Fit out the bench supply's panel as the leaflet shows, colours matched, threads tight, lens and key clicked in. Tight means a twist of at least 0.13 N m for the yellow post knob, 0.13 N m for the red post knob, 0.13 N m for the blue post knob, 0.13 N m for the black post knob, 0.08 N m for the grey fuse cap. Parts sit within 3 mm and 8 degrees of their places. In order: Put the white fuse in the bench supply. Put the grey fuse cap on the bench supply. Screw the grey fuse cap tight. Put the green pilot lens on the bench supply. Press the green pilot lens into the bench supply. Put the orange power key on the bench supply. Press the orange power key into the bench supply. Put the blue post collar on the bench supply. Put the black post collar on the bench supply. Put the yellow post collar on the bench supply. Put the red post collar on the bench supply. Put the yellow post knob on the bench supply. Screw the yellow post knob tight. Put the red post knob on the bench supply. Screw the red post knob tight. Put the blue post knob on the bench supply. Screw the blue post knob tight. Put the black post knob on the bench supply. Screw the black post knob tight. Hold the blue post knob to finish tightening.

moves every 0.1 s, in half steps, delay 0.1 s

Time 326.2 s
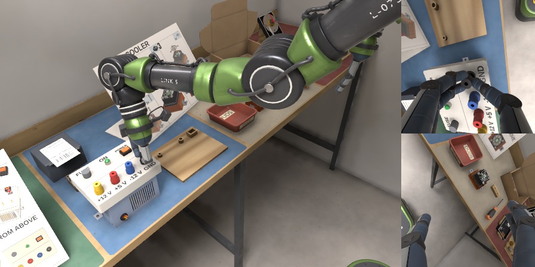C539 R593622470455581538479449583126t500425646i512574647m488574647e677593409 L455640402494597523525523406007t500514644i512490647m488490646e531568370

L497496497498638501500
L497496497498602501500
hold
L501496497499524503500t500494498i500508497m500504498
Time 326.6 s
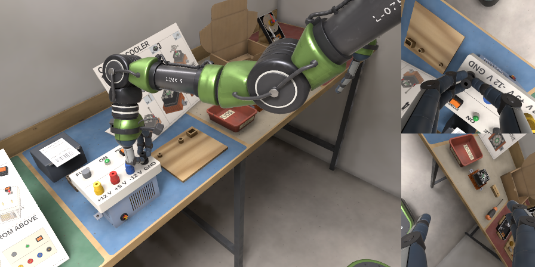C539 R593622470455581538479449583126t500425646i512574647m488574647e677593410 L454640402508597522469523408006t500513644i512490647m488489646e533569369

Lt500493498i500510496m500506498
Lt500492497i500511495m500507497
Lt500491496i500512495m500508496
L503496497500498500500t500493497i500509496m500506497
L503496497500492500500t500498499i500503499m500502499
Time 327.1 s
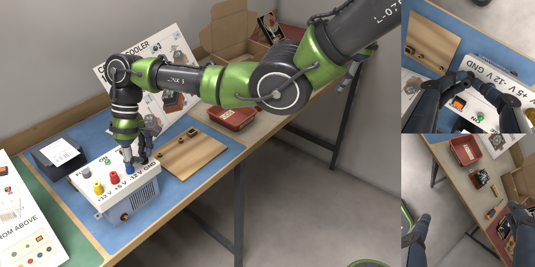C539 R593622470455581538479449583126t500425646i512574647m488574647e677593410 L454640402508597521463522410006t500513644i512490647m488489646e534570369

L503496497500480500500t500501500i500499500m500499500
L506498498502442499500t500503500i500498500m500498500
L508498499502402499500t500504500i500497500m500497500
L511498500502370499500t500505500i500496500m500496500
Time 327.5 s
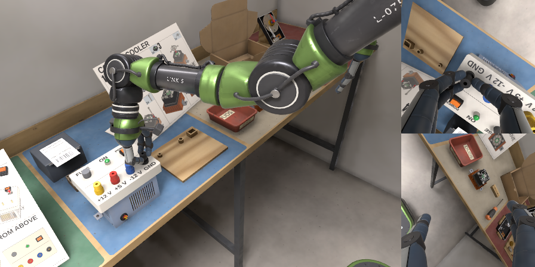C539 R593622470455581538479449583126t500425646i512574647m488574647e677593410 L454640402503597523484523404012t500516645i512487647m488486646e533569369

L511498500500356500500i500493499m500496500
L511498500499350498500t500502501i500494499
L511498500499350498500i500497500
L511496500499350498500i500499500
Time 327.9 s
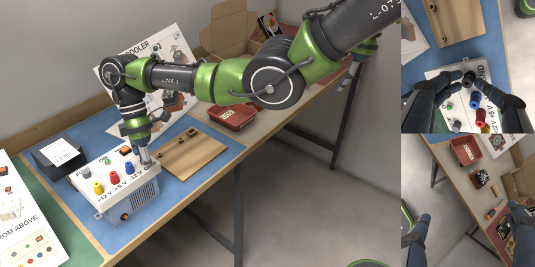C539 R593622470455581538479449583126t500425646i512574647m488574647e677593410 L455640402488597520548524416020t500519645i512481647m488482646e531567370

L512498502501350497500
L508496503501350497500
L506498504501350497500
L504496505501350497500
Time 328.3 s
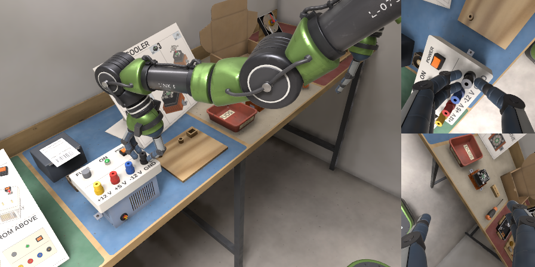C539 R593622470455581538479449583126t500425646i512574647m488574647e677593409 L455640402477597503596524486021t500519646i512481647m488482646e530566369

L504496505501350497500
L504496505502350499500
L501498504502350499500
L501498504502350499500
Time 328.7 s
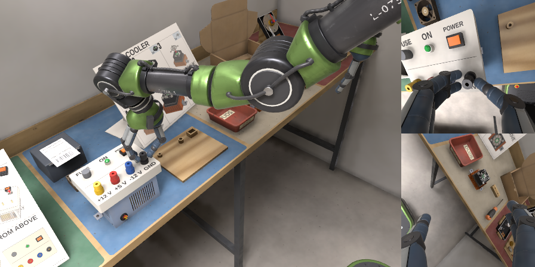C539 R593622470455581538479449583126t500425646i512574647m488574647e677593410 L455640403482597486577523560021t500519646i512481647m488482646e531568367

L499498503502350499500
L499496503502350499500
L498498501503350501500
L498498501501350502500
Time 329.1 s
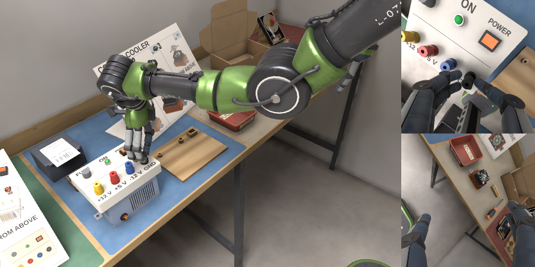C539 R593622470455581538479449583126t500425646i512574647m488574647e677593410 L454640403498597477509523597021t500519646i512481647m488482646e533570366

L498498501501350502500
L499498498501350502500
L497496499501358504500
L497496499501396504500
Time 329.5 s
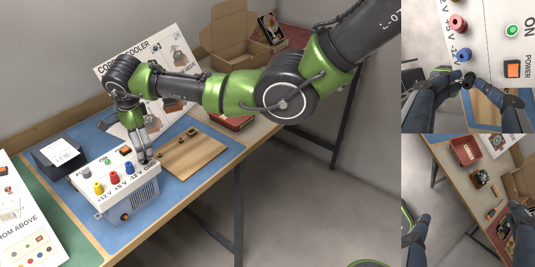C539 R593622470455581538479449583126t500425646i512574647m488574647e677593410 L454640403515597482437523574021t500519646i512481647m488482646e536573366

L500496500501440502500
L503498501501474502500
hold
hold
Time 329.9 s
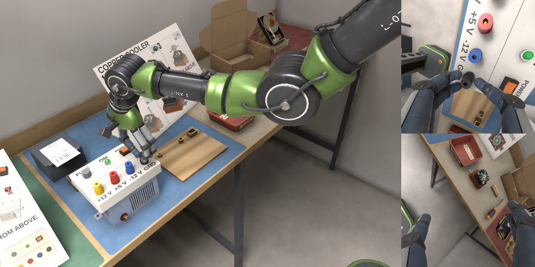C539 R593622470455581538479449583126t500425646i512574647m488574647e677593410 L454640403518597487419522554021t500519646i512481647m488482646e537573366

L504498499500500500500
Lt500496500i500504500m500503500
L504496499500502500500t500495500i500505500m500504500
L504496499500504500500t500495500i500505500
L504496500500508500500t500495500i500505500m500504500
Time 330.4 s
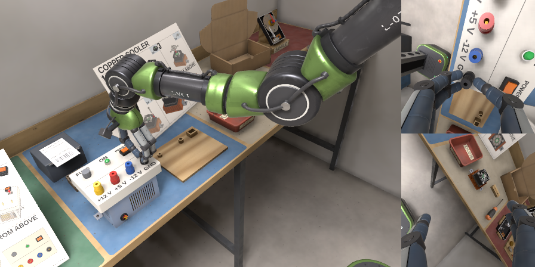C539 R593622470455581538479449583126t500425646i512574647m488574647e677593410 L454640403518597487419522554014t500516646i512484647m488484646e537573366

L504498500500512500500t500497500i500505500m500504500
L504498500500524500500t500500499i500505500m500504500
L504498500500540500500t500498499i500501499m500501500
L507498501500574500500t500492497i500504498m500503499
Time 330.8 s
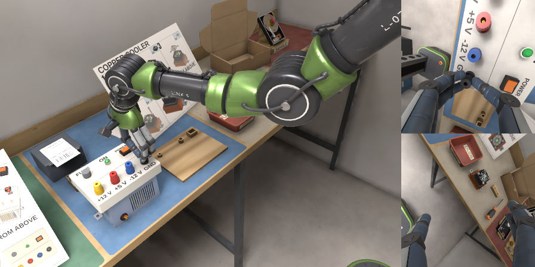C539 R593622470455581538479449583126t500425646i512574647m488574647e677593410 L454640403518597486422522559010t500514646i512488647m488487647e537573366

L507498501500606500500t500487495i500507496m500506497
L510498503500628500500t500485494i500509496m500508496
L511498500500640500500
L511496500502644499500
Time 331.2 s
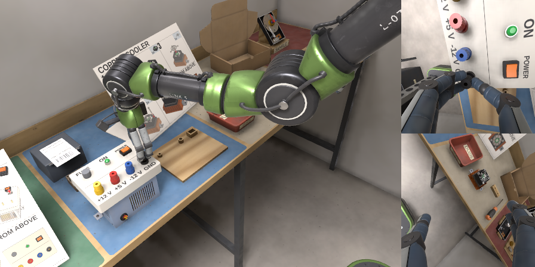C539 R593622470455581538479449583126t500425646i512574647m488574647e677593410 L454640403508597478466523591007t500513645i512489646m488488646e536572366

L512496497502646499500t500487495
L511496496501646497500
L510496494499646498500
L510496494499646498500
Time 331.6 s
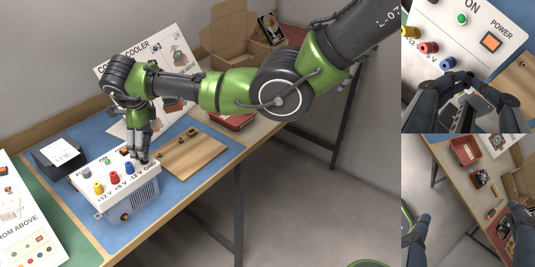C539 R593622470455581538479449583126t500425646i512574647m488574647e677593409 L455640403492597478531523592007t500513645i512489646m488488646e534571366

L508496493499646498500
L507496491499646498500
L504496490499646498500
L503496490497646499500
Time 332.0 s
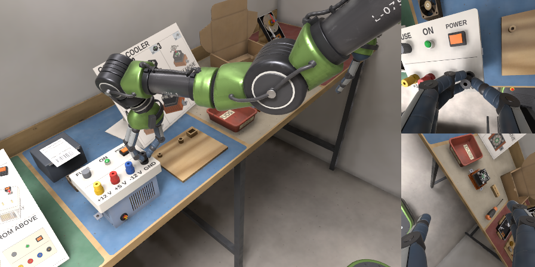C539 R593622470455581538479449583126t500425646i512574647m488574647e677593409 L455640403478597493591523534007t500512645i512489646m488488646e530567368

L503496490497646499500
L500496489497644499500
L498496490498644501500
L496494491498646501500
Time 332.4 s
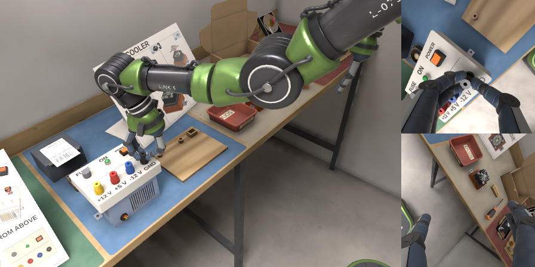C539 R593622470455581538479449583126t500425646i512574647m488574647e677593410 L456640402478597508592523469007t500512645i512489646m488488646e530566369

L495494493498646501500
L495494493496646501500
L494496496496646501500
L495496498497646503500
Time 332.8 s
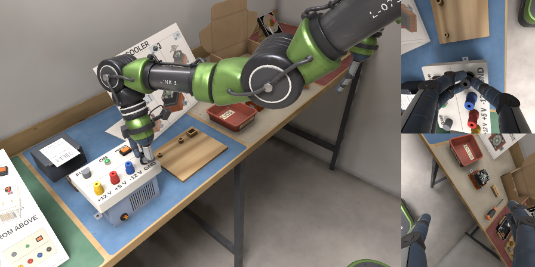C539 R593622470455581538479449583126t500425646i512574647m488574647e677593410 L455640402491597521544523413007t500512645i512489646m488488646e531567370

L495494498499640503500
L496494500499604503500
hold
hold
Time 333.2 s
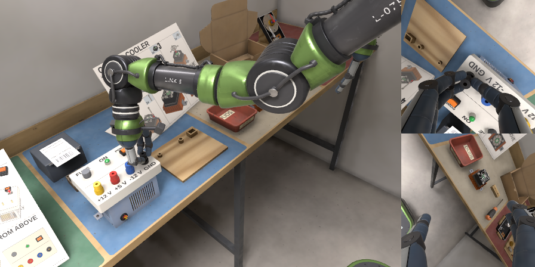C539 R593622470455581538479449583126t500425646i512574647m488574647e677593410 L454640401507597522474523406007t500512645i512489646m488488646e533569369

hold
hold
L502496499
Lt500491497i500507498m500506498
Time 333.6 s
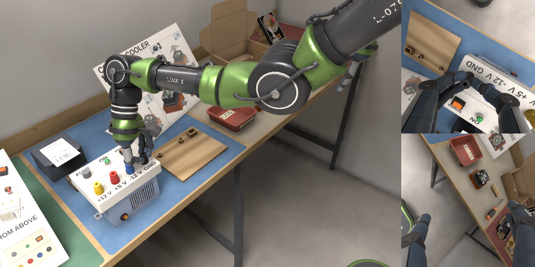C539 R593622470455581538479449583126t500425646i512574647m488574647e677593410 L454640401509597521464523410007t500512645i512489646m488488646e534570369

L502496499501494502500t500497499i500502499m500502499
L504496499501482502500t500501500i500499500m500499500
L506496500500444500500t500502500i500498500m500498500
L508498499500404500500t500503500i500497500m500497500
L509498501500372500500t500504500i500496500m500496500
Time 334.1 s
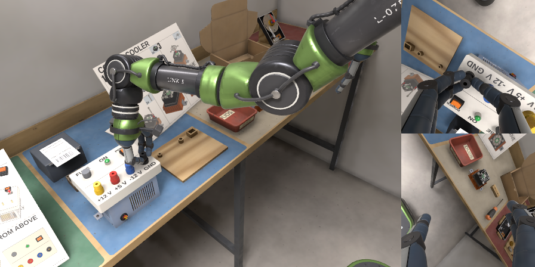C539 R593622470455581538479449583126t500425646i512574647m488574647e677593410 L454640401506597522472523407010t500514646i512487647m488486646e534570369

L511500500500358500500m500498500
L511498500499354498500t500502499
L509496501499352498500
L509496501499350498500t500501500
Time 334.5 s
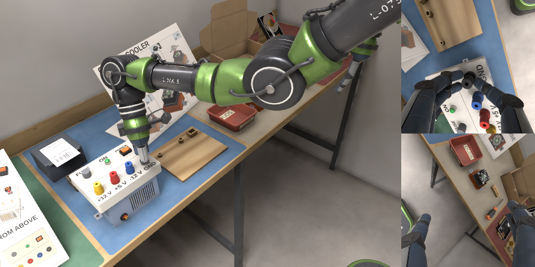C539 R593622470455581538479449583126t500425646i512574647m488574647e677593410 L455640402490597521539523411017t500518645i512483647m488483646e531567370

L509496501499350498500i500499500m500499500
L507496501499350498500
L506496504502350499500t500501500i500499500
L504498505502350499500i500499500m500499500
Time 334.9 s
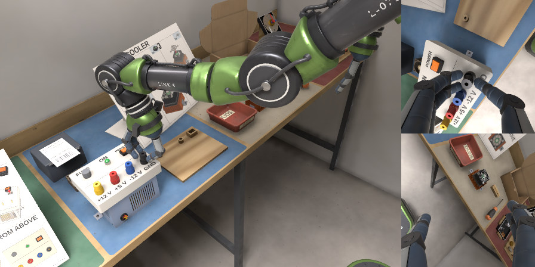C539 R593622470455581538479449583126t500425646i512574647m488574647e677593410 L455640402477597505594523476019t500519645i512482647m488483646e529566369

L504498505502350499500
L503498503502350499500
L501498504502350499500
L501498504502350499500
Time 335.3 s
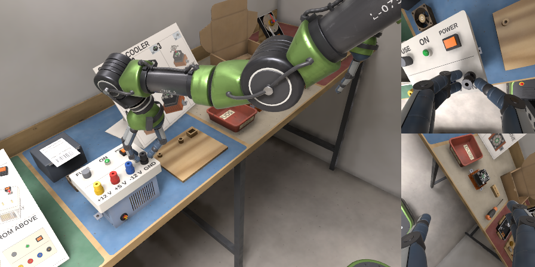C539 R593622470455581538479449583126t500425646i512574647m488574647e677593410 L455640403479597490587524543021t500519645i512482647m488482646e530567368

L500496504502350499500
L499496503502350499500
L498498501503350501500
L497498499503350501500
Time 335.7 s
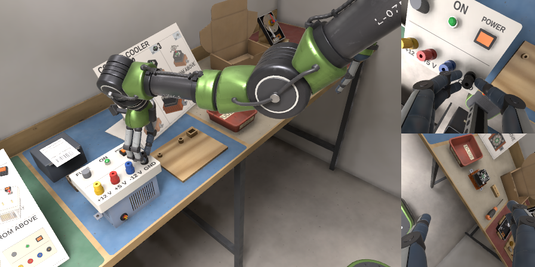C539 R593622470455581538479449583126t500425646i512574647m488574647e677593410 L455640403496597477519523595021t500519645i512482647m488482646e534571366

L497498499501350502500
L499498498501350502500
L497496499501358502500
L498496501501396504500
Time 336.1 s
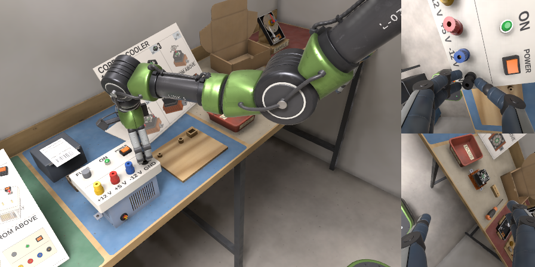C539 R593622470455581538479449583126t500425646i512574647m488574647e677593410 L454640403514597481444524579021t500519645i512482647m488482646e536573366

L501496502501440504500
L503498501
L504498499500492500500
hold
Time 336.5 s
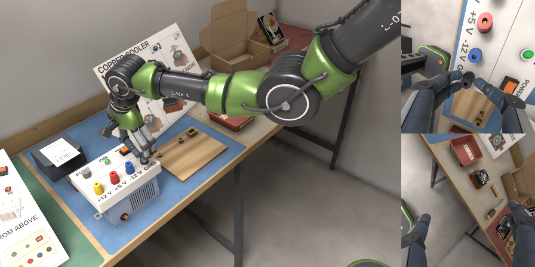C539 R593622470455581538479449583126t500425646i512574647m488574647e677593410 L454640403518598487420522555021t500519645i512482647m488482646e537573366

hold
L503498501500502500500t500496500i500504500m500503500
L504498500500504500500i500505500m500504500
L504498500500508500500t500496500i500505500
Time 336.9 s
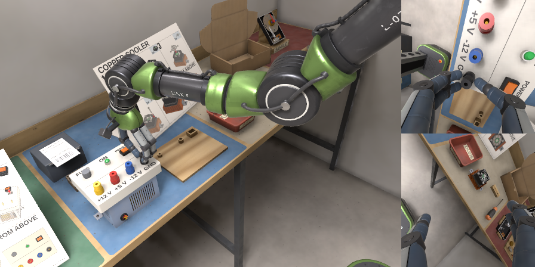C539 R593622470455581538479449583126t500425646i512574647m488574647e677593410 L454640403519597487419523555018t500518645i512483647m488483646e537573366

L504496500500512500500t500496500i500505500m500504500
L504496500500524500500t500496500i500505500m500504500
L504496500500540500500t500501500i500502500m500504500
L507498501500572500500t500498499i500502499m500501500
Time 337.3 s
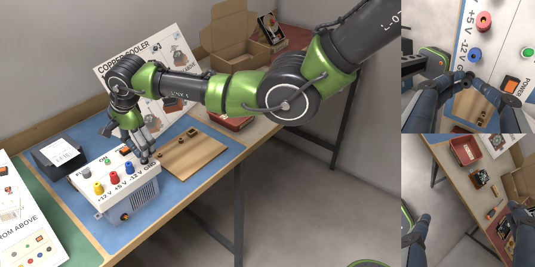C539 R593622470455581538479449583126t500425646i512574647m488574647e677593410 L454640403518597486424523561011t500515646i512487647m488487647e537573366

L507498501500604500500t500493497i500505497m500504498
L507498501500628500500t500487495i500508496m500506497
L509498501500640500500t500490496i500506498
L511496500502644499500t500489496i500506498
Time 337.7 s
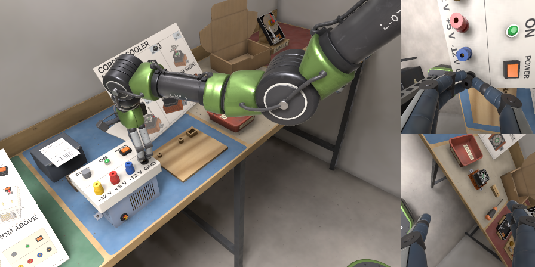C539 R593622470455581538479449583126t500425646i512574647m488574647e677593410 L454640403508597478466524591007t500514645i512490646m488489646e535572366

L510496498502646499500t500489496i500507498m500506498
L510496498502646499500t500488495i500508497
L509496496502646499500
L509496494499646498500m500507497
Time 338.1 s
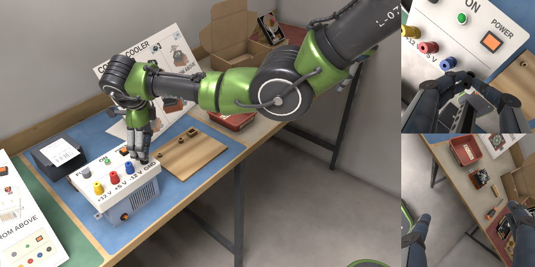C539 R593622470455581538479449583126t500425646i512574647m488574647e677593409 L455640403492597478531523592007t500513645i512490646m488489646e533570366

L508496493499646498500
L508496493499646498500
L505496491499646498500
L505496491497644499500
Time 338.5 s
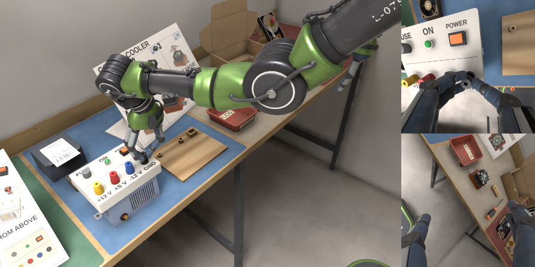C539 R593622470455581538479449583126t500425646i512574647m488574647e677593409 L455640403478597493591523534007t500513645i512490646m488489645e530567368

L503496490497644499500
L501496491497644499500
L499496492497646499500
L499496492498646501500
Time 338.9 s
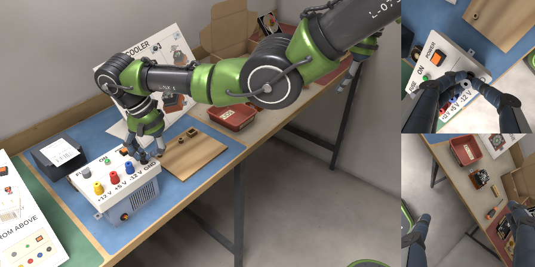C539 R593622470455581538479449583126t500425646i512574647m488574647e677593410 L455640402479597510589523460006t500513645i512490646m488489645e530566369

L497496493498646501500
L498496494498646501500
L496496495496646501500
L497496497498646501500
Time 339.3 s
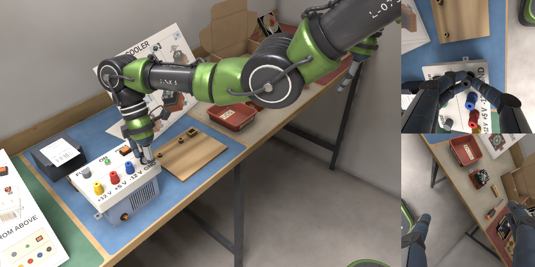C539 R593622470455581538479449583126t500425646i512574647m488574647e677593410 L455640402490597521543524413007t500513645i512490646m488489645e531567370

L495496498498638501500
L497494499498602501500
hold
L501496497499524503500
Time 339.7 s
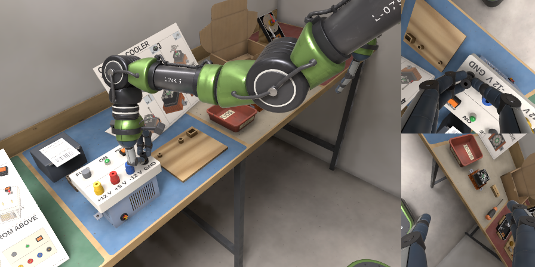C539 R593622470455581538479449583126t500425646i512574647m488574647e677593410 L454640402507597522473523406006t500513644i512489646m488489645e533569370

hold
hold
hold
L504496499501494502500t500492497i500507497m500506498
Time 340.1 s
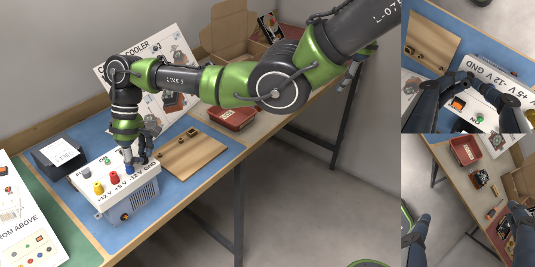C539 R593622470455581538479449583126t500425646i512574647m488574647e677593410 L454640402509597521463522410006t500512644i512489646m488489646e534570369

L504496499500482500500t500497499i500502499m500502499
L506496500500444500500t500501500i500499500m500499500
L508496499500404500500t500502500i500498500m500498500
L509498501500372500500t500503500i500497500m500497500
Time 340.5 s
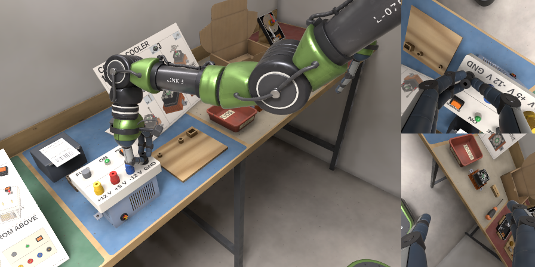C539 R593622470455581538479449583126t500425646i512574647m488574647e677593410 L454640402505597522477522405009t500514645i512488646m488487646e533569370

L511498500500356500500t500503500i500496500m500497500
L511498500500352500500
L511498500499350498500
L509498501499350498500
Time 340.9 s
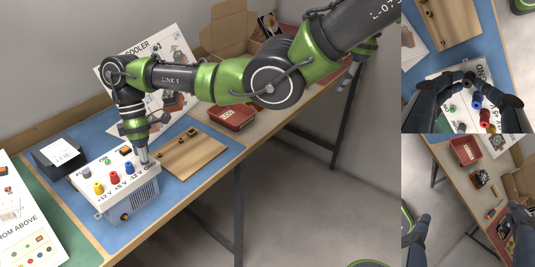C539 R593622470455581538479449583126t500425646i512574647m488574647e677593410 L455640402488597520548523416016t500517645i512484646m488484646e531567370

L509496501501350497500t500501500i500498500m500499500
L508496503501350497500i500498500
L506496504502350499500
L506498504499350498500t500501500m500499500
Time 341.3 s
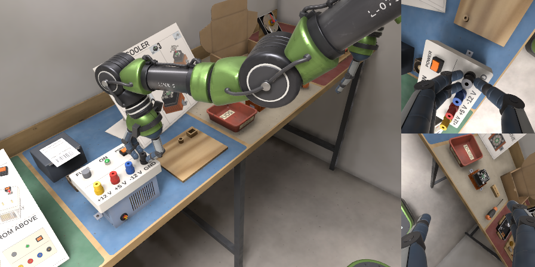C539 R593622470455581538479449583126t500425646i512574647m488574647e677593410 L455640402478597508592523467018t500518645i512483646m488483646e530566369

L504498505500350500500i500499500m500499500
L503498503502350499500
L501498504502350499500m500499500
L501496504502350499500
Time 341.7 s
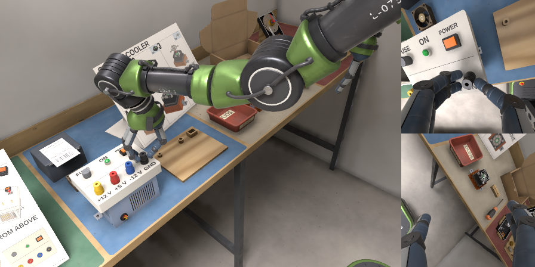C539 R593622470455581538479449583126t500425646i512574647m488574647e677593410 L455640403480597487582524552020t500519645i512482647m488482646e531568367

L500496504502350499500
L499496503503350501500t500501500
L498498501503350501500
L497498499503350501500
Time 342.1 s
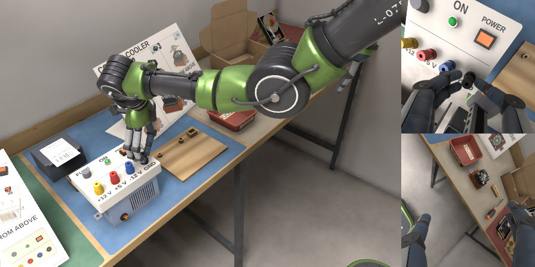C539 R593622470455581538479449583126t500425646i512574647m488574647e677593410 L455640403496597477519523595021t500519645i512482647m488482646e534571366

L497496499503350501500
L499498498501350502500
L497496499501358502500
L498498501501396502500
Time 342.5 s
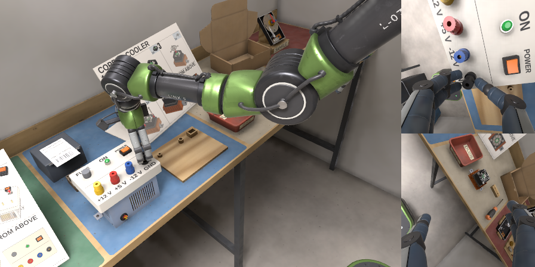C539 R593622470455581538479449583126t500425646i512574647m488574647e677593410 L454640403514597481444523579021t500520645i512482647m488482646e536573366

L501498502501440504500
L503498501
hold
L504498499500498500500
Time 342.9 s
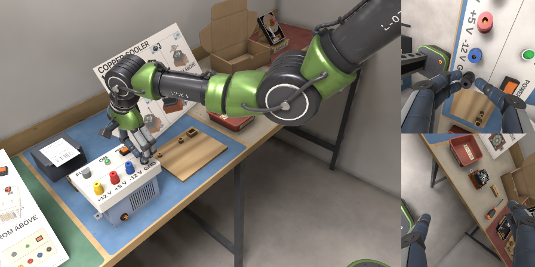C539 R593622470455581538479449583126t500425646i512574647m488574647e677593410 L454640403518597487420522555021t500520645i512482647m488482646e537573366

hold
hold
L502496499500502500500t500497500i500504500m500503500
L503496501500504500500t500496500i500505500m500504500
L504496500500508500500i500505500
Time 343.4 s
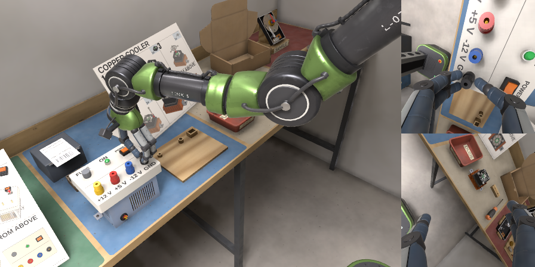C539 R593622470455581538479449583126t500425646i512574647m488574647e677593410 L454640403518597487419522555019t500519645i512483647m488483646e537573366

L504498500500512500500t500496500i500505500m500504500
L504498500500524500500t500496500i500505500m500504500
L504498500500540500500t500496500i500501500m500504500
L505498502500574500500t500499500i500501499m500500499
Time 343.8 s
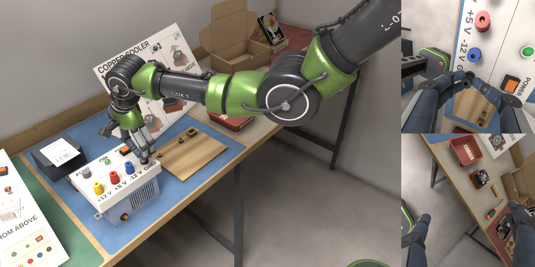C539 R593622470455581538479449583126t500425646i512574647m488574647e677593410 L454640403517597485426523563011t500515646i512487647m488487647e537573366

L507498501500604500500t500495498i500505498m500503499
L509498501500628500500t500491496i500509497m500506498
L509498501500640500500i500507497m500506498
L511496500502644499500t500490496i500506498
